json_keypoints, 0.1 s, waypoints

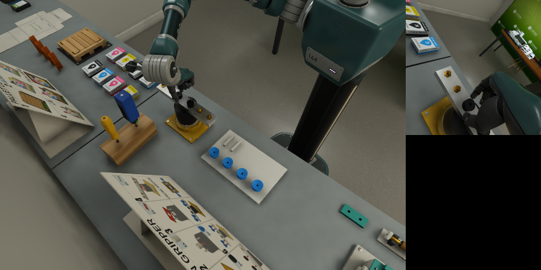R 492 -232 149, 0 1 -100, -78 -63 -1, 18, tips 15 24 124, 15 70 126, 6 43 74, -10 40 66, -22 39 59. Base. Camera 731 334 765, -28 -50 -82, -83 56 -6
{"arm": {"points": [491.4, -233.3, 269.3, 506.3, -220.0, 149.4, 476.9, -243.9, 149.1], "thumb": [15.1, 23.8, 124.4], "index": [15.5, 70.2, 125.8], "middle": [5.8, 43.1, 73.7], "ring": [-10.0, 40.1, 66.1], "little": [-21.7, 38.8, 59.3]}, "base": [0.0, 0.0, 0.000]}

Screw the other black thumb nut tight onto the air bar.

{"arm": {"points": [491.0, -233.7, 268.7, 498.8, -215.6, 148.7, 483.6, -251.4, 148.6], "thumb": [15.3, 23.9, 124.4], "index": [15.4, 69.9, 125.7], "middle": [5.7, 43.3, 74.0], "ring": [-10.0, 40.1, 66.2], "little": [-21.3, 39.0, 59.3]}}
